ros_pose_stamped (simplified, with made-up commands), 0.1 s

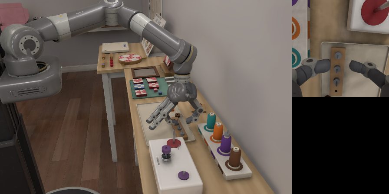R 595 -210 924, -5 -13 -99, -99 11 3, 34, tips 0 -30 158, 30 125 157, 0 27 161, -30 125 157. Base. Camera 241 -997 1485, 23 86 -46, 96 -28 -4
pose: {position: {x: 0.5946, y: -0.2104, z: 0.9242}, orientation: {x: 0.665, y: -0.743, z: 0.034, w: 0.062}}
gripper: {position: 0.0343}
thumb: {thumb_x: 0.0000, thumb_y: -0.0303, thumb_z: 0.1577}
index: {index_x: 0.0303, index_y: 0.1246, index_z: 0.1571}
middle: {middle_x: 0.0000, middle_y: 0.0273, middle_z: 0.1606}
ring: {ring_x: -0.0303, ring_y: 0.1245, ring_z: 0.1572}
base: {forward: 0.0000, left: 0.0000, turn_left: 0.000}

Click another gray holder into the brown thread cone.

pose: {position: {x: 0.5951, y: -0.2101, z: 0.9045}, orientation: {x: 0.666, y: -0.743, z: 0.036, w: 0.060}}
thumb: {thumb_x: 0.0000, thumb_y: -0.0302, thumb_z: 0.1578}
index: {index_x: 0.0303, index_y: 0.1250, index_z: 0.1572}
middle: {middle_x: 0.0000, middle_y: 0.0273, middle_z: 0.1605}
ring: {ring_x: -0.0303, ring_y: 0.1243, ring_z: 0.1577}
